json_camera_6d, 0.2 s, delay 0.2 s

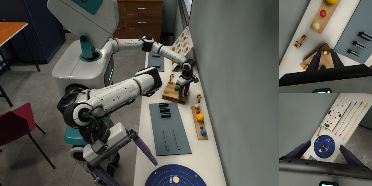R -13 247 599, 54 74 40, -81 58 4, 128. L 303 20 1367, 0 74 67, -79 41 -46, 43. Base. Camera 986, -1 -75 -67
{"right": {"position": [-0.013, 0.247, 0.599], "rotation": [0.202, 0.344, -0.917, -0.814, 0.580, 0.038], "gripper": 0.128}, "left": {"position": [0.303, 0.020, 1.367], "rotation": [0.615, 0.525, -0.589, -0.789, 0.412, -0.457], "gripper": 0.043}, "base": [0.000, 0.000, 0.000]}

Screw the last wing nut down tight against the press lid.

{"right": {"position": [-0.014, 0.247, 0.599], "rotation": [0.202, 0.344, -0.917, -0.814, 0.580, 0.039], "gripper": 0.128}, "left": {"position": [0.303, 0.020, 1.367], "rotation": [0.661, 0.498, -0.562, -0.751, 0.444, -0.489], "gripper": 0.043}, "base": [0.000, 0.000, 0.000]}
